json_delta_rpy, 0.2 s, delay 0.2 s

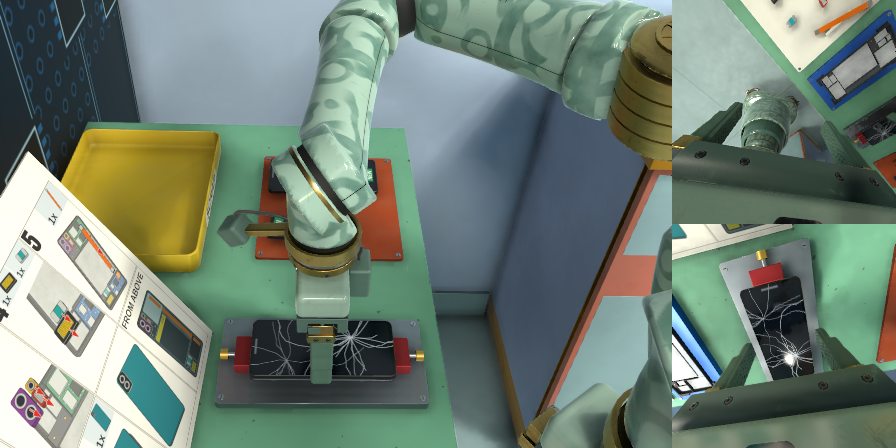R 385 -362 50, -1 0 -100, -57 -82 0, 85. L 410 -36 179, 0 0 -100, 0 -100 0, 110. Base. Camera 648 -7 612, -45 -58 -67, -81 58 4

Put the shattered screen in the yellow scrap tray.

{"right": {"position": {"x": 0.1, "y": -0.1, "z": -0.4}}}
